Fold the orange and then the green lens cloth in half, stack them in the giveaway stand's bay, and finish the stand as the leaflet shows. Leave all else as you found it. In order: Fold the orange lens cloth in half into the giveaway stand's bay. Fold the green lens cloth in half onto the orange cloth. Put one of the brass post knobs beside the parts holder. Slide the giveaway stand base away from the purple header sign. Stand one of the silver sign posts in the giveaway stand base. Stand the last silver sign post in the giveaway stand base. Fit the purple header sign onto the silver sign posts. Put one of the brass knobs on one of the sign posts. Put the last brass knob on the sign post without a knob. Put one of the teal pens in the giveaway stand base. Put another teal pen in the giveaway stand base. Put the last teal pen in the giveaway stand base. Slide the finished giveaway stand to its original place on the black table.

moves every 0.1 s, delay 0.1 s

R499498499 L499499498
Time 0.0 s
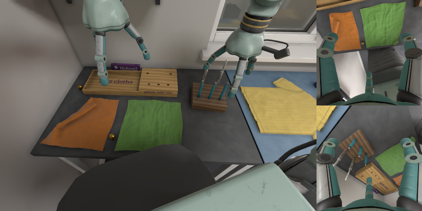C551 R561572343500600500405500468142t500418647i571541647m429541647e605486294 L475552335500600500595500532142t500582647i571459647m429459647e421500290 E481551

E506490
E521465
R500499498 E538434
E551412
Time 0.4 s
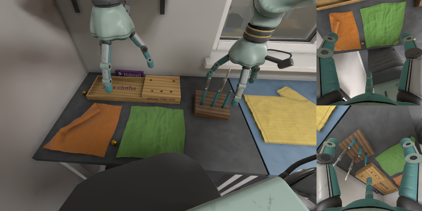C549 R562575342500600500405500469142t500418647i571541647m429541647e605489293 L476555335500600500595500531142t500582647i571459647m429459647e421503291 E484546

E553409
E542429
hold
hold
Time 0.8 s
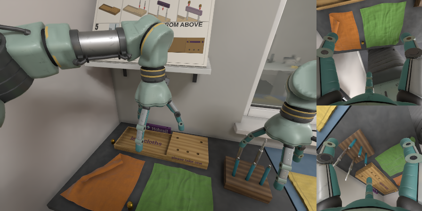C528 R584585320500600500400500490142t500418647i571541647m429541647e615499263 L498565332500600500600500509142t500582647i571459647m429459647e435513301 E496526

hold
hold
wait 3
Lt500497500i495503501m505503501
Lt500481505i481511505m517510505
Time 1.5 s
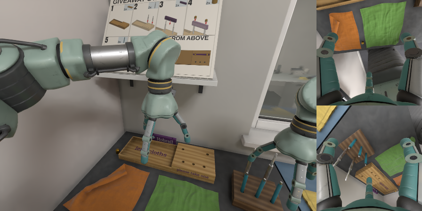C524 R587586317500600500400500494142t500418647i571541647m429541647e617501259 L502566332500600500600500506142t500582647i571459647m429459647e438514303 E497524

Lt500468508i478512506m517510505
Lt500468506i478512504m516509503
Lt500464500i478513501m511506500
Lt500461493i478513499m508505499
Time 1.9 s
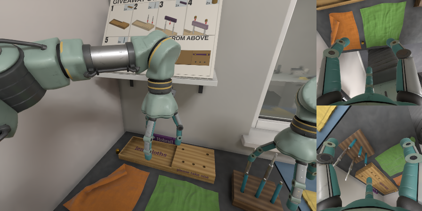C524 R587586317500600500400500494142t500418647i571541647m429541647e617501259 L502566332500600500600500506094t500549654i548472652m447470651e438514303 E497524

Lt500462489i480512499m508504499
Lt500464482i483510498m508504498
Lt500468477i485509498m507504498
Lt500472473i485509497m507504497
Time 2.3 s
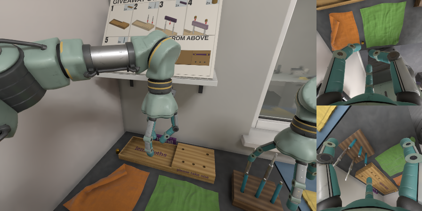C524 R587586317500600500400500494142t500418647i571541647m429541647e617501259 L502566332500600500600500506037t500501639i525486651m458475649e438514303 E497524

Lt500478476i485508496m505504497
Lt500484481i489506497
Lt500492485i493504498
Lt500497489m501500500
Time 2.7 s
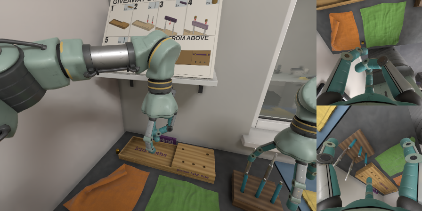C524 R587586317500600500400500494142t500418647i571541647m429541647e617501259 L502566332500600500600500506036t500473611i509494647m464480646e438514303 E497524

Lt500500495
Lt500500495
L499498498
L498497498t500500497
hold
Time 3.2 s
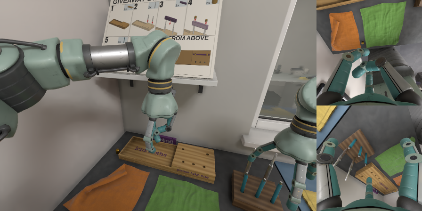C524 R587586317500600500400500494142t500418647i571541647m429541647e617501259 L502566332500600500600500506035t500472601i507496647m464479646e438514303 E497524

L498498498
hold
Lt500500501
hold
Rt500502500i495497501m505497501 Lt500500502
Rt500519506i480489506m517490505 Lt500500502
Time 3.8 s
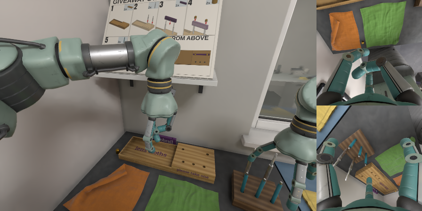C524 R587586317500600500400500494142t500418647i571541647m429541647e617501259 L502566332500600500600500506035t500472600i507496647m464479646e438514303 E497524

Rt500532508i478488506m517490505
Rt500532506i478487504m515491503
Rt500537500i478487501m510494500
Rt500539493i478487499m508496499
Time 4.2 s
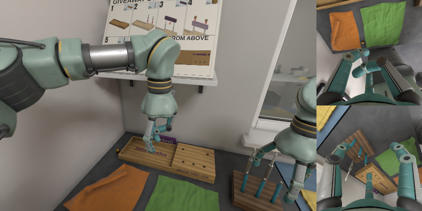C524 R587586317500600500400500494107t500441653i553531652m444532651e617501259 L502566332500600500600500506035t500472602i507496647m464479646e438514303 E497524

Rt500538488i479488498m507496499
Rt500536482i482490497m507496498
Rt500532477i484491497m507496498
Rt500528474i485491497m507496498
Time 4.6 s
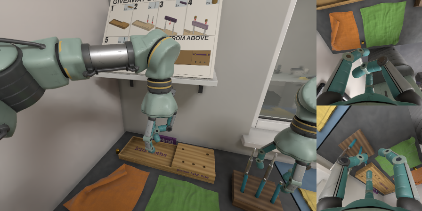C524 R587586317500600500400500494043t500493643i525515651m455526650e617501259 L502566332500600500600500506035t500472602i507496647m464479646e438514303 E497524

Rt500522476i486492497m506496498
Rt500516480i490494497
Rt500508484
hold
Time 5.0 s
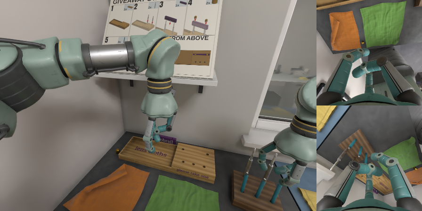C524 R587586317500600500400500494036t500525613i509505648m463521648e617501259 L502566332500600500600500506035t500472602i507496647m464479646e438514303 E497524

Rt500500495m501500499
Rt500499495
R498498499
R498497498
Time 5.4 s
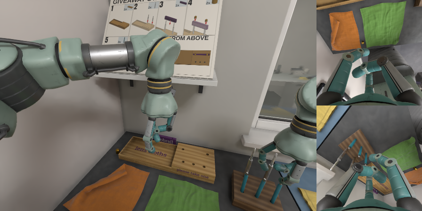C524 R587586317500600500400500494035t500528601i507504646m465521647e617501259 L502566332500600500600500506035t500472602i507496647m464479646e438514303 E497524

Rt500500499
hold
hold
Rt500500501
hold
